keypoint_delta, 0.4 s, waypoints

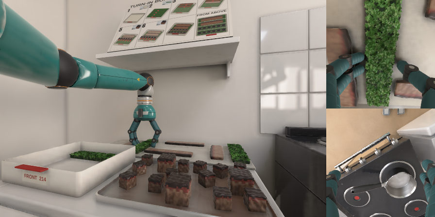R 351 -161 -35, 0 100 0, -69 0 72, 126, tips 0 -75 146, 12 74 147, -12 74 147. L -71 133 620, 0 100 1, 95 0 -31, 53, tips 0 35 146, 12 -34 147, -12 -34 147. Base. Head 46 0. Camera 1008, 0 0 100, 100 0 0

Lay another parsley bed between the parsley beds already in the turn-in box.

R500500500 L500502500484500505516500495t500489497i500508498m500509498 B500500500 E500500
